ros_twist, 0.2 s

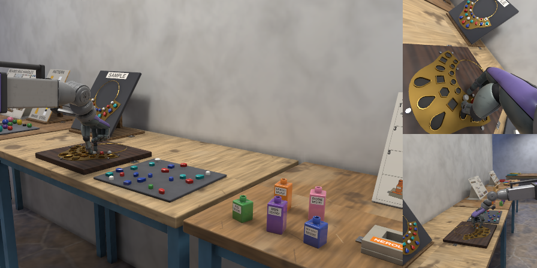R 769 94 42, 0 -1 -100, 95 32 0, 5, tips 15 30 122, 16 64 122, 6 35 84, -9 31 76, -18 32 67. Base. Camera -114 -869 363, 84 51 -21, 52 -86 0

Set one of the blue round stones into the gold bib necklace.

twist: {linear: {x: -0.005, y: -0.047, z: 0.076}, angular: {x: 0.00, y: 0.00, z: 0.00}}
gripper: {position: 0.009}
thumb: {thumb_x: 0.000, thumb_y: 0.000, thumb_z: 0.000}
index: {index_x: 0.000, index_y: 0.000, index_z: 0.000}
middle: {middle_x: 0.000, middle_y: 0.002, middle_z: 0.007}
ring: {ring_x: 0.000, ring_y: 0.000, ring_z: 0.000}
little: {little_x: 0.000, little_y: 0.000, little_z: 0.000}
cmd_vel: {linear: {x: 0.000, y: 0.000}, angular: {z: 0.00}}
